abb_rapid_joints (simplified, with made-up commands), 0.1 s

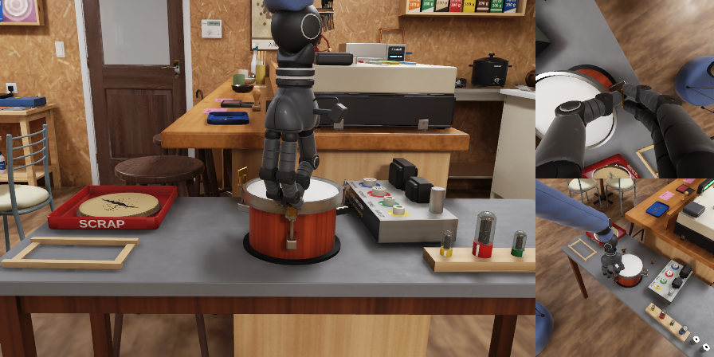R joints 20 130 -70 113 -37 19 -23, 224 -867 141, 0 0 -100, -41 91 0, 0, tips 0 -15 173, 15 5 177, -15 7 177. Torso joints 661. Base. Camera -358 -455 369, 82 -51 -27, -53 -85 1
MoveAbsJ [20.4,130.3,-70.4,113.3,-37.0,19.5,-23.4], v10, fine, tool0;
g_MoveTo 0.0;
Set_thumb [0.0,-15.3,172.7];
Set_index [15.2,5.3,176.7];
Set_middle [-15.2,7.3,177.1];
Set_torso [660.7];
Set_base [0.0,0.0,0.0];

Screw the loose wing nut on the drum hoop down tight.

MoveAbsJ [24.6,129.6,-70.9,113.3,-40.6,18.3,1.2], v200, fine, tool0;
Set_thumb [0.0,1.0,165.0];
Set_index [15.2,-13.7,167.1];
Set_middle [-15.2,-13.1,166.7];
